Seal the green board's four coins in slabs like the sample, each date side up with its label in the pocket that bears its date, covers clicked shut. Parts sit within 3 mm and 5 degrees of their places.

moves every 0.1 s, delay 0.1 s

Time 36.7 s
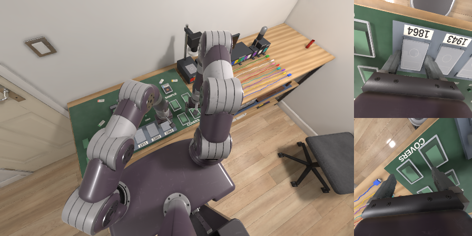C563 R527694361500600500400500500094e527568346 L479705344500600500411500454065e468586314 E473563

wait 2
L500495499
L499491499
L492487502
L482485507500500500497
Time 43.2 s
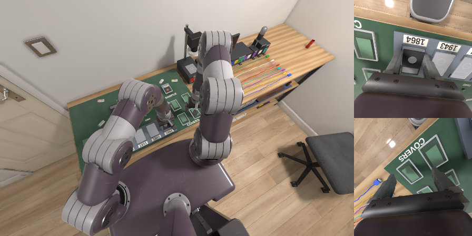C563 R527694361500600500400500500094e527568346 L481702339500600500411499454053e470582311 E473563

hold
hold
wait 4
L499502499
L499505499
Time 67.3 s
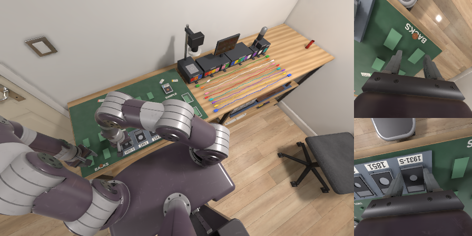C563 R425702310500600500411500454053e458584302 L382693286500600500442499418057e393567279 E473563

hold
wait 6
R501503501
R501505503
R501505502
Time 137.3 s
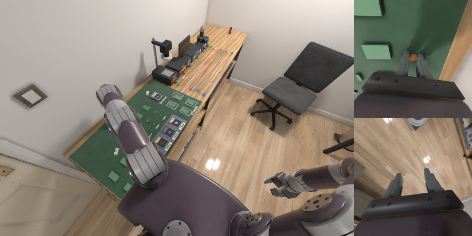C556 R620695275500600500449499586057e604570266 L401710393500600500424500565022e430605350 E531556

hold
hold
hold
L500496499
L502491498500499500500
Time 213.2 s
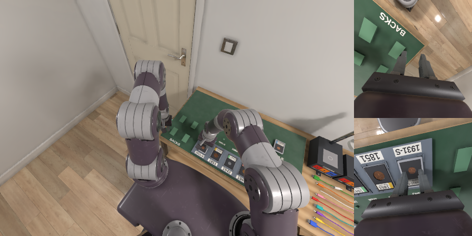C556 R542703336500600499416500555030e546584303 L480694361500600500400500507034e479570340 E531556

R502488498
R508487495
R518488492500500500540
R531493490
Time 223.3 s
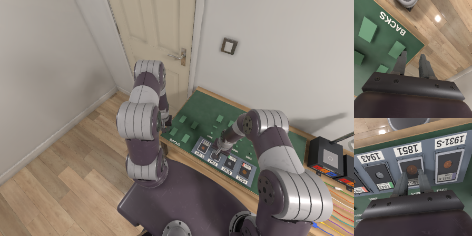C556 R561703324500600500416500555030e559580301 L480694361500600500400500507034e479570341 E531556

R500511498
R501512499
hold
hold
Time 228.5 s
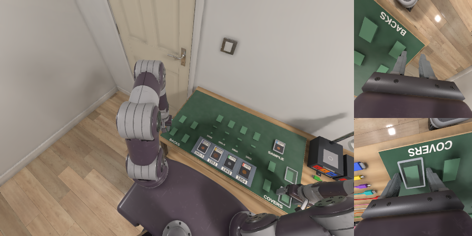C556 R640707266500600500416500555058e617584258 L480694361500600500400500507034e478570341 E531556

hold
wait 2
R499495499
R498490500
R492486505
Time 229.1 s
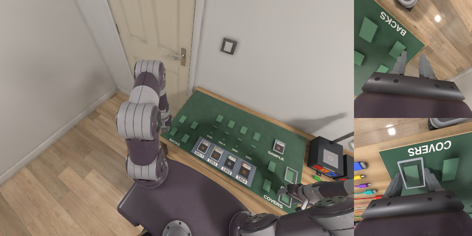C556 R640704267500600500416500555058e617582258 L479694361500600500400500507034e478570341 E531556

R484484511
R473485518
R464487525
R457492530
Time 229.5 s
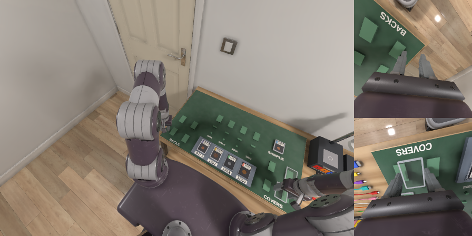C556 R627698276500600500416500555058e609575264 L480694361500600500400500507034e478570341 E531556

R453497533
R452499534
R451500534
R451500534
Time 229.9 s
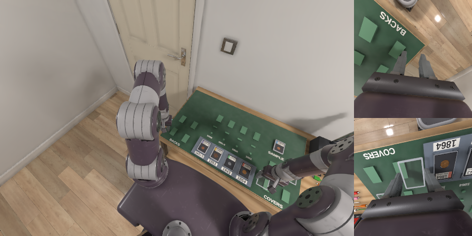C556 R609698289500600499416501555058e597573278 L480694361500600500400500507034e478570340 E531556

R451499534
R452500534
R454501533
R460503528
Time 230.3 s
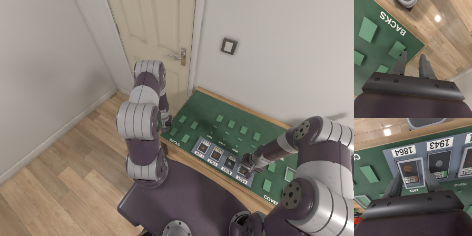C556 R589698304501600499416501554058e581573290 L480694361500600500400500507034e478570340 E531556

R468505522
R479506514
R488506507
R495504504
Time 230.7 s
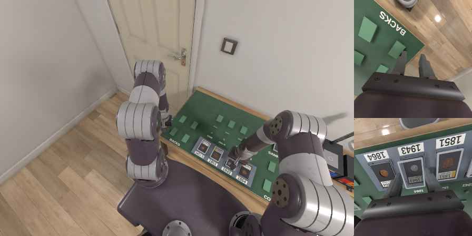C556 R579701311500600499416501554058e573576295 L480694361500600500400500507034e478570340 E531556

R499501501
hold
hold
hold
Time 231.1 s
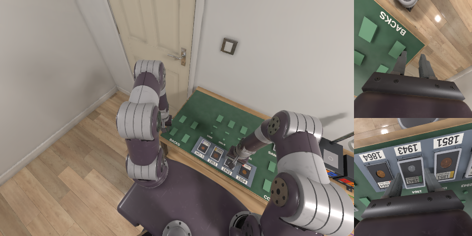C556 R578701312500600500416500555058e573576295 L480694361500600500400500507034e478570340 E531556

hold
hold
R501500498
hold
hold
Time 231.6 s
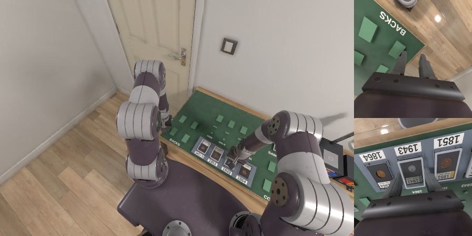C556 R579701311500600500416500554058e573577295 L480694361500600500400500507034e478570340 E531556

R500499499
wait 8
R500503499
R499506498
R499505498
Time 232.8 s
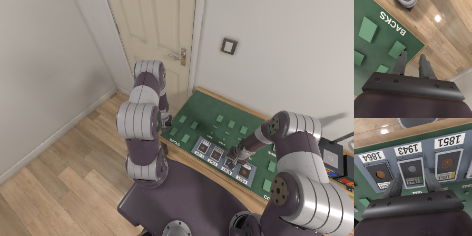C556 R579703311500600500416500554058e573578296 L480694361500600500400500507034e478570340 E531556

R500503499
hold
R500500499500500500506
hold
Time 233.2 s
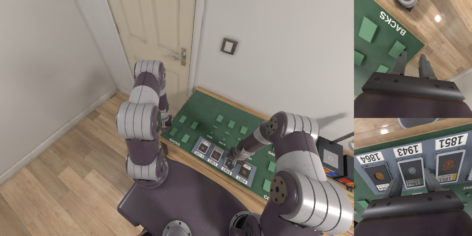C556 R578704311500600500416500554064e573579296 L480694361500600500400500507034e478570340 E531556

hold
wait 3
R500495499
R500492499501500500466
R500494499
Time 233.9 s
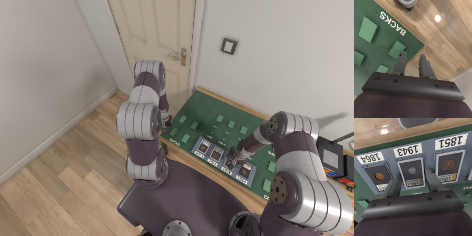C556 R578703311500600500416500554061e573577295 L480694361500600500400500507034e478570340 E531556

hold
hold
hold
R500501499
R500503499
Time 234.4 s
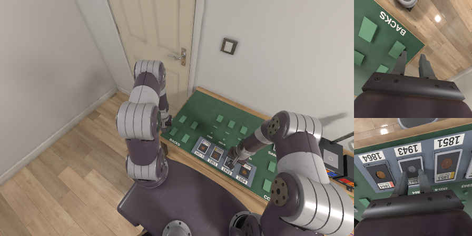C556 R578702311500600500416500554030e573577295 L480694361500600500400500507034e478570340 E531556

R500505499
R501506499
R501507499
R501509499
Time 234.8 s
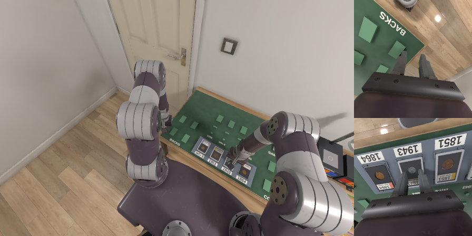C556 R579703312500600501416500554030e574579296 L480694361500600500400500507034e479570341 E531556

R500511499
R500512499
R500513499
hold
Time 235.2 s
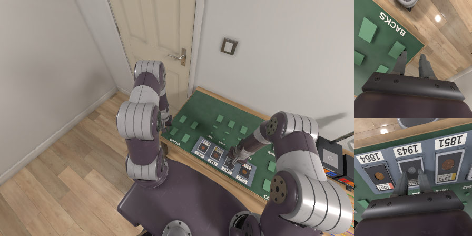C556 R579704312500600500416500554030e574579297 L480694362500600501400500507034e479570341 E531556

hold
R501505499
R501497498
R500492499500500500500
R501488499
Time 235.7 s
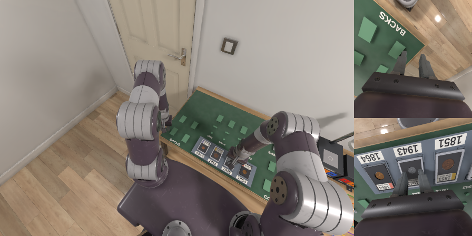C556 R579703311500600500416500554030e573577295 L480694361500600500400500507034e478570340 E531556

R508487496
R518489494500500500540
R530493493
R541497491
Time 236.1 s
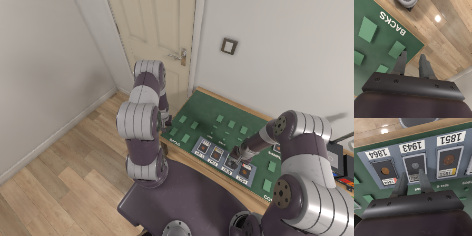C556 R586698310500600500416500554070e579574292 L480694361500600500400500507034e478570340 E531556

R549500489
R553500487
R555499486
R555499486
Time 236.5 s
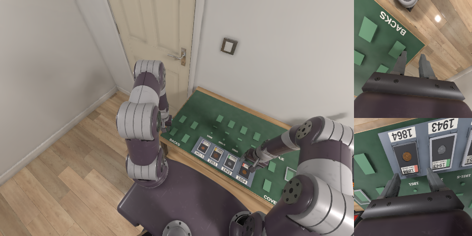C556 R605698305499600500416499554070e593575285 L480694361500600500400500507034e478570340 E531556

R555500487
R555500487
R555500487
R554500487
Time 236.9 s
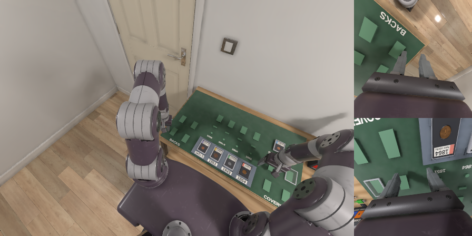C556 R629698300499600500416499554070e607580278 L480694361500600500400500507034e478570340 E531556

R554503488
R553505488
R544506489
R534506492
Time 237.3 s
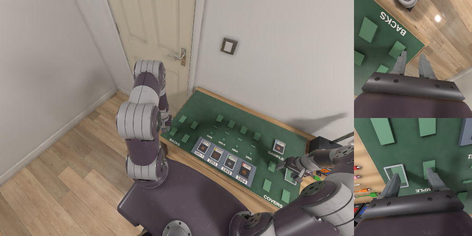C556 R654700294499600500416499554070e617589272 L479694361500600500400500507034e478570340 E531556

R522506495500499498500
R512505497
R505503498500500499500
hold
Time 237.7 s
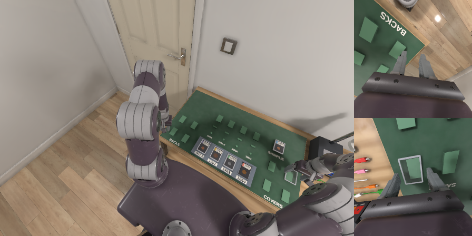C556 R661703293500600500416500554070e620594271 L479694361500600500400500507034e478570340 E531556

hold
hold
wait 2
R499498500
R499498501
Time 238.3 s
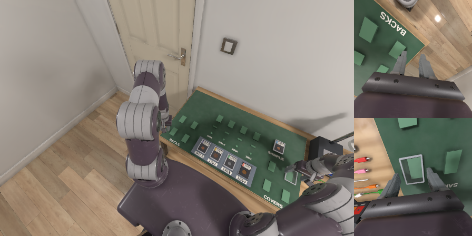C556 R661703293500600500416500554070e620594271 L479694361500600500400500507034e478570340 E531556

hold
hold
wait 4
R498505497500501500500
R498510496
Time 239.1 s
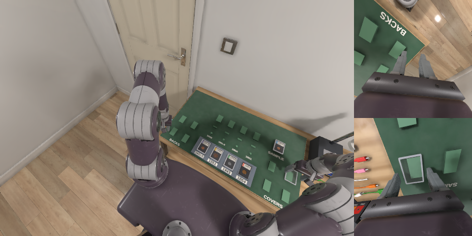C556 R661703293500600500416500554070e620594271 L479694361500600500400500507034e478570340 E531556

R498509497
R499506498
hold
hold
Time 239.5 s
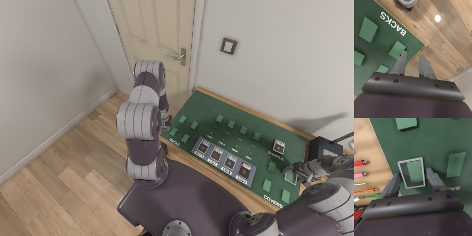C556 R661707292500600500416500555070e620597271 L479694361500600500400500507034e478570340 E531556

R499499500500500500486
hold
hold
hold
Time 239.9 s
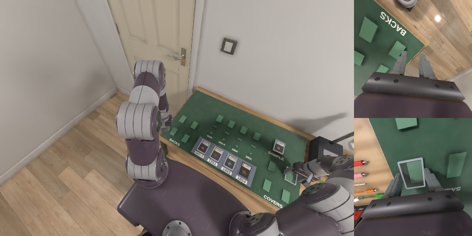C556 R661707292500600500416500555058e620597271 L479694361500600500400500507034e478570340 E531556

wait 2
R499495499
R498490499
R490486500
R480485502
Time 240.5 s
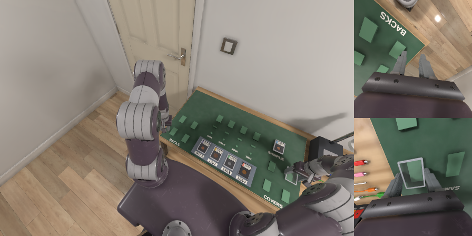C556 R659703292500600500416500555058e619593271 L479694361500600500400500507034e478570340 E531556

R467484503
R455486504
R447491505
R443497506
